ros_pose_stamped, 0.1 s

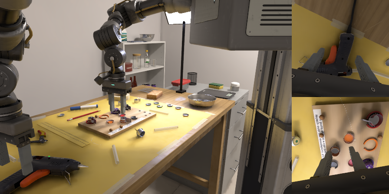R 397 -230 72, 0 0 -100, 89 -46 0, 42. L 597 140 65, 0 0 -100, 89 -45 0, 75. Base. Camera 291 580 357, -1 -96 -28, -100 1 0
right_pose: {position: {x: 0.3975, y: -0.2297, z: 0.0715}, orientation: {x: 0.855, y: 0.518, z: 0.001, w: 0.001}}
right_gripper: {position: 0.0420}
left_pose: {position: {x: 0.5965, y: 0.1400, z: 0.0655}, orientation: {x: -0.851, y: -0.525, z: -0.001, w: 0.001}}
left_gripper: {position: 0.0752}
base: {forward: 0.0000, left: 0.0000, turn_left: 0.000}

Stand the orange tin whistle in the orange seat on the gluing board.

right_pose: {position: {x: 0.3892, y: -0.2301, z: 0.0725}, orientation: {x: 0.933, y: 0.360, z: 0.001, w: 0.001}}
right_gripper: {position: 0.0431}
left_pose: {position: {x: 0.5963, y: 0.1402, z: 0.0655}, orientation: {x: -0.851, y: -0.525, z: -0.001, w: 0.001}}
base: {forward: 0.0001, left: 0.0000, turn_left: 0.000}
